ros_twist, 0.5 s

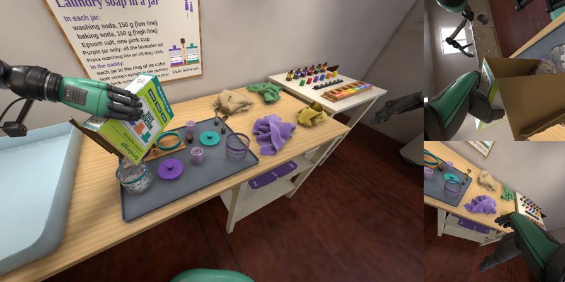R 397 -391 282, 0 0 -100, 97 25 0, 96, tips 15 -12 123, 21 106 124, 4 106 125, -13 107 122, -28 104 102. L 486 257 265, 71 -29 -64, 40 92 2, 49, tips 16 -13 125, 21 -77 125, 4 -77 125, -12 -76 122, -27 -75 109. Base. Head 3 37. Camera 143 5 496, 71 4 -70, 5 -100 -1

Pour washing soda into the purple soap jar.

right_twist: {linear: {x: 0.000, y: 0.000, z: 0.000}, angular: {x: 0.00, y: 0.00, z: 0.00}}
right_gripper: {position: 0.096}
right_thumb: {thumb_x: 0.000, thumb_y: 0.000, thumb_z: 0.000}
right_index: {index_x: 0.000, index_y: 0.000, index_z: 0.000}
right_middle: {middle_x: 0.000, middle_y: 0.000, middle_z: 0.000}
right_ring: {ring_x: 0.000, ring_y: 0.000, ring_z: 0.000}
right_little: {little_x: 0.000, little_y: 0.000, little_z: 0.000}
left_twist: {linear: {x: -0.016, y: 0.005, z: 0.001}, angular: {x: 0.00, y: 0.00, z: 0.00}}
left_gripper: {position: 0.034}
left_thumb: {thumb_x: 0.000, thumb_y: 0.000, thumb_z: 0.000}
left_index: {index_x: 0.000, index_y: 0.000, index_z: 0.000}
left_middle: {middle_x: 0.000, middle_y: 0.000, middle_z: 0.000}
left_ring: {ring_x: 0.000, ring_y: 0.000, ring_z: 0.000}
left_little: {little_x: 0.000, little_y: 0.000, little_z: 0.000}
cmd_vel: {linear: {x: 0.000, y: 0.000}, angular: {z: 0.000}}
head: {pan: 0.00, tilt: 0.00}
